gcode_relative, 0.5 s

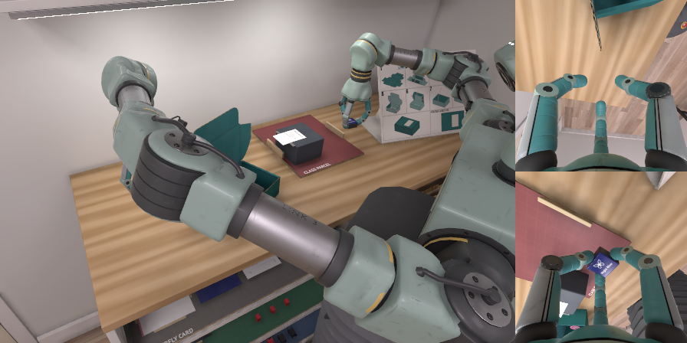R 430 -461 105, 1 0 -100, -89 45 0, 32, tips 0 -21 145, 23 11 146, -24 12 146. L 620 196 169, -3 0 -100, -94 -35 3, 48, tips 0 32 146, 28 -16 147, -27 -16 147. Base. Camera 117 521 650, 45 -65 -62, -81 -59 3

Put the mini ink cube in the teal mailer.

T1 G91 G1 X6.2 Y27.9 Z22.2 A-0.2 B0.1 C1.8 S17.9
T1 M100 (middle) 0.2 1.1 0.1
T2 G91 G1 X0.0 Y0.0 Z0.0 A0.0 B0.0 C0.0 S48.3
